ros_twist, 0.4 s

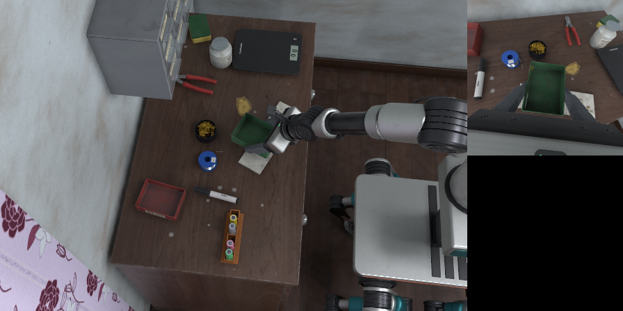R 618 -113 66, 50 -25 -83, -41 -91 3, 90. Camera 577 608 1425, 7 -43 -90, -99 -12 -2

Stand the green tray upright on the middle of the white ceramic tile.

twist: {linear: {x: -0.068, y: -0.061, z: -0.078}, angular: {x: 0.01, y: -0.01, z: -0.01}}
gripper: {position: 0.084}
